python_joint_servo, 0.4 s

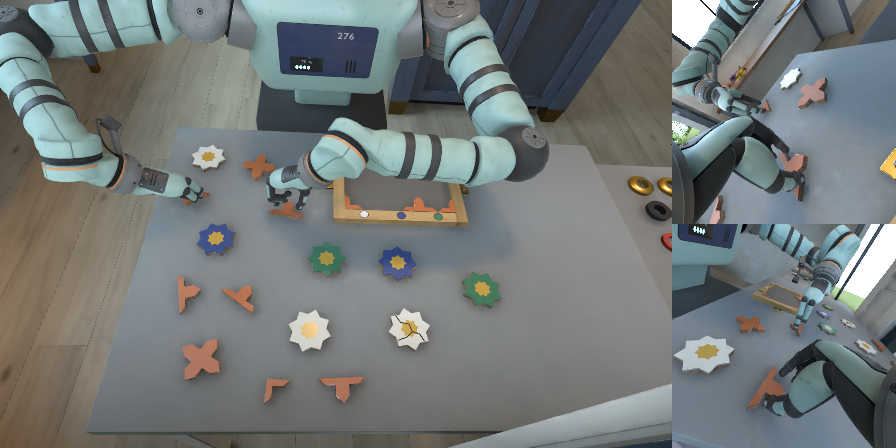R joints 45 87 -36 114 153 -84 -16, 378 -256 883, -40 9 -91, 21 98 0, 18, tips 13 18 104, 13 61 105, 6 37 62. L joints 86 37 -66 111 107 -69 9, 394 -67 883, 0 0 -100, 15 99 0, 18, tips 12 -18 105, 12 -61 106, 6 -36 62. Torso joints 167. Base. Camera 843 -25 1482, -56 7 -83, 1 100 7
right.servo_j([0.792, 1.521, -0.635, 1.991, 2.672, -1.459, -0.287])
right.gripper.move(0.018)
right.move_thumb(0.013, 0.018, 0.104)
right.move_index(0.013, 0.061, 0.105)
right.move_middle(0.006, 0.037, 0.062)
left.servo_j([1.509, 0.654, -1.146, 1.942, 1.867, -1.209, 0.156])
left.gripper.move(0.018)
left.move_thumb(0.012, -0.018, 0.105)
left.move_index(0.012, -0.061, 0.106)
left.move_middle(0.006, -0.036, 0.062)
torso.move(0.167)
base.move(0.000, 0.000, 0.000)

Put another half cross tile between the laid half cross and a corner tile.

right.servo_j([0.779, 1.504, -0.643, 1.981, 2.653, -1.450, -0.297])
right.gripper.move(0.010)
right.move_thumb(0.013, 0.025, 0.104)
right.move_index(0.013, 0.056, 0.105)
left.servo_j([1.489, 0.649, -1.155, 1.941, 1.841, -1.199, 0.149])
left.gripper.move(0.008)
left.move_thumb(0.013, -0.026, 0.103)
left.move_index(0.013, -0.052, 0.104)
